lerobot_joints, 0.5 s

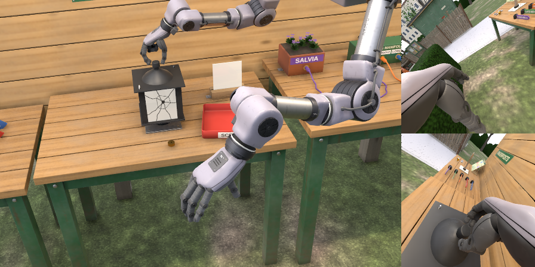R joints -2 26 102 7 -68 34, 473 -449 284, 0 0 -100, 90 -43 0, 38, tips 15 20 125, 23 73 125, 5 73 125, -11 40 66, -27 38 59. L joints 23 23 87 23 -73 -1, 592 424 346, 0 0 -100, -100 0 0, 96, tips 15 12 123, 26 -105 124, 5 -106 125, -16 -106 122, -40 -102 103. Torso joints 683. Base. Camera 846 1102 1026, -27 -78 -57, -93 36 -4
{"right_j1.pos": -1.7, "right_j2.pos": 26.0, "right_j3.pos": 102.2, "right_j4.pos": 6.9, "right_j5.pos": -67.7, "right_j6.pos": 33.5, "right_grip.pos": 40, "right_thumb_x.pos": 14.8, "right_thumb_y.pos": 19.9, "right_thumb_z.pos": 124.5, "right_index_x.pos": 22.9, "right_index_y.pos": 73.4, "right_index_z.pos": 125.2, "right_middle_x.pos": 5.0, "right_middle_y.pos": 72.9, "right_middle_z.pos": 125.4, "right_ring_x.pos": -11.3, "right_ring_y.pos": 40.5, "right_ring_z.pos": 65.8, "right_little_x.pos": -27.1, "right_little_y.pos": 37.7, "right_little_z.pos": 59.1, "left_j1.pos": 22.5, "left_j2.pos": 23.1, "left_j3.pos": 86.8, "left_j4.pos": 23.5, "left_j5.pos": -72.6, "left_j6.pos": -1.3, "left_grip.pos": 100, "left_thumb_x.pos": 15.0, "left_thumb_y.pos": 12.0, "left_thumb_z.pos": 123.1, "left_index_x.pos": 25.9, "left_index_y.pos": -105.4, "left_index_z.pos": 124.4, "left_middle_x.pos": 5.0, "left_middle_y.pos": -106.2, "left_middle_z.pos": 125.3, "left_ring_x.pos": -16.1, "left_ring_y.pos": -106.3, "left_ring_z.pos": 121.7, "left_little_x.pos": -39.7, "left_little_y.pos": -102.0, "left_little_z.pos": 103.2, "t1.pos": 682.6, "forward.pos": 0.0, "left.pos": 0.0, "turn_left.pos": 0.0}

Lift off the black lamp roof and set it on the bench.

{"right_j1.pos": -1.8, "right_j2.pos": 25.2, "right_j3.pos": 100.7, "right_j4.pos": 6.1, "right_j5.pos": -66.1, "right_j6.pos": 33.2, "right_grip.pos": 23, "right_thumb_x.pos": 14.8, "right_thumb_y.pos": 28.3, "right_thumb_z.pos": 124.6, "right_index_x.pos": 22.5, "right_index_y.pos": 65.5, "right_index_z.pos": 125.2, "right_middle_x.pos": 5.0, "right_middle_y.pos": 63.3, "right_middle_z.pos": 125.5, "right_ring_x.pos": -11.5, "right_ring_y.pos": 40.4, "right_ring_z.pos": 65.9, "right_little_x.pos": -27.1, "right_little_y.pos": 37.7, "right_little_z.pos": 59.2, "left_j1.pos": 22.5, "left_j2.pos": 23.1, "left_j3.pos": 86.8, "left_j4.pos": 23.5, "left_j5.pos": -72.6, "left_j6.pos": -1.3, "left_grip.pos": 100, "left_thumb_x.pos": 15.0, "left_thumb_y.pos": 12.0, "left_thumb_z.pos": 123.1, "left_index_x.pos": 25.9, "left_index_y.pos": -105.4, "left_index_z.pos": 124.4, "left_middle_x.pos": 5.0, "left_middle_y.pos": -106.2, "left_middle_z.pos": 125.3, "left_ring_x.pos": -16.1, "left_ring_y.pos": -106.3, "left_ring_z.pos": 121.7, "left_little_x.pos": -39.7, "left_little_y.pos": -102.0, "left_little_z.pos": 103.2, "t1.pos": 682.7, "forward.pos": 0.0, "left.pos": -0.1, "turn_left.pos": 0.0}
